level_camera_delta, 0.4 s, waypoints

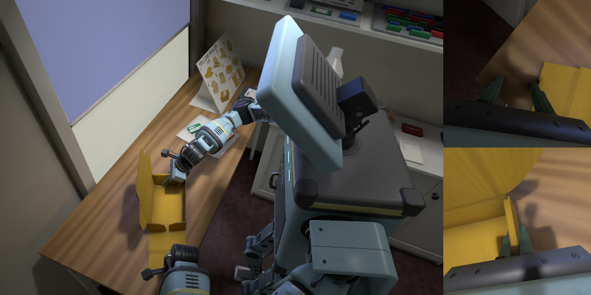R -153 963 663, -56 82 -6, -9 1 100, 9. L -102 971 267, -30 95 -7, -10 4 99, 55. Base. Camera 987, 6 74 67, 100 -8 0

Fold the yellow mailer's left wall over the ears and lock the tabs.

R499509501500501502498 L498501512501501499501 B500500500
